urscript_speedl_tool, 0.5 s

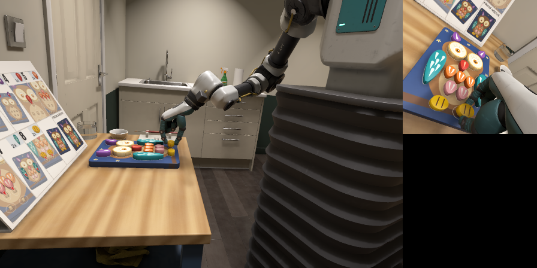R -77 257 763, -1 100 0, -100 -1 1, 9, tips 15 31 125, 16 64 125, 7 45 63, -10 42 56, -22 42 51. Base. Camera 305, 3 28 96, 100 -9 0

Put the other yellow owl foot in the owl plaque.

speedl(in_tool([0.000, 0.001, 0.021, 0.00, 0.00, 0.00]), a=5)
rq_move(255)
set_thumb([0.000, 0.000, 0.000])
set_index([0.000, 0.000, 0.000])
set_middle([0.000, 0.000, 0.000])
set_ring([0.000, 0.000, 0.000])
set_little([0.000, 0.000, 0.000])
set_base([0.000, 0.000, 0.000])
